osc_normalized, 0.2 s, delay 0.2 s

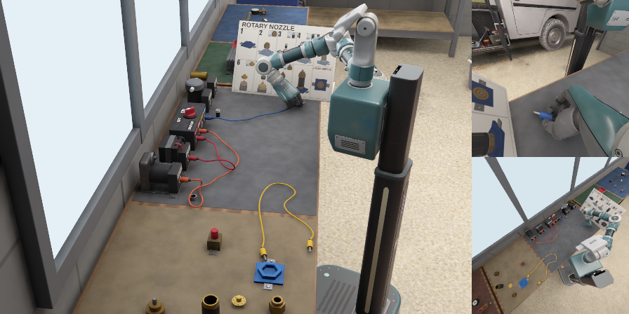R 410 -393 16, -23 -47 -85, -86 51 -4, 3, tips 15 33 124, 16 60 125, 7 44 66, -9 41 58, -21 40 53. Base. Camera -406 1755 1128, 39 -76 -52, -89 -46 0

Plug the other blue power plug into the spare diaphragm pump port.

[0.032, 0.094, 0.242, -0.016, -0.024, -0.248, 1.00, 0.000, 0.000, 0.000, 0.000, 0.000, 0.000, 0.000, 0.006, -0.002, -0.006, 0.005, -0.004, 0.000, 0.000, 0.000, 0.000, 0.000, 0.000]
